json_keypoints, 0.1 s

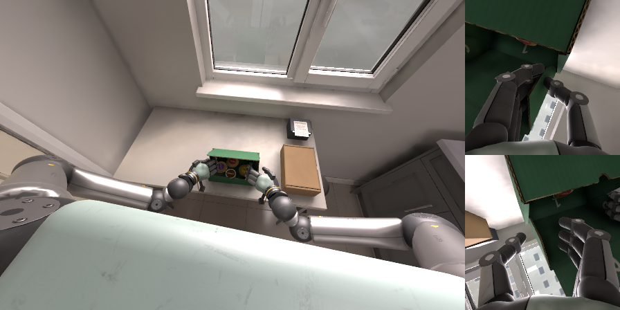R 460 -37 125, 79 39 -47, -29 92 27, 55, tips 0 -37 144, 23 35 147, 0 35 146, -23 35 146. L 474 179 110, 84 -28 -46, 15 94 -29, 0, tips 0 10 144, 23 -6 146, 0 -6 147, -23 -4 147. Base. Head 11 58. Camera 122 14 758, 53 10 -85, 19 -98 0
{"right": {"points": [364.9, -83.9, 181.5, 471.0, -71.2, 115.3, 449.1, -2.5, 135.7], "thumb": [0.0, -37.4, 144.5], "index": [23.0, 35.0, 146.5], "middle": [0.0, 35.3, 146.1], "ring": [-23.0, 35.1, 146.4]}, "left": {"points": [373.5, 212.1, 165.8, 476.0, 187.9, 107.3, 472.9, 169.1, 113.2], "thumb": [0.0, 9.9, 144.4], "index": [23.0, -6.4, 145.8], "middle": [0.0, -6.2, 147.1], "ring": [-23.0, -4.4, 146.9]}, "base": [0.0, 0.0, 0.000], "head": [0.188, 1.004]}

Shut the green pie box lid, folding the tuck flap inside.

{"right": {"points": [334.7, -88.7, 193.8, 441.5, -76.6, 128.6, 419.5, -7.6, 148.5], "thumb": [0.0, -37.1, 144.5], "index": [23.0, 35.3, 146.6], "middle": [0.0, 35.6, 146.1], "ring": [-23.0, 35.3, 146.3]}, "left": {"points": [373.5, 212.1, 165.3, 476.0, 187.8, 107.0, 473.0, 169.0, 112.9], "thumb": [0.0, 0.9, 140.5], "index": [23.0, -4.7, 145.7], "middle": [0.0, 1.2, 144.1], "ring": [-23.0, 4.4, 142.3]}, "base": [0.0, -0.1, 0.000], "head": [0.186, 1.004]}
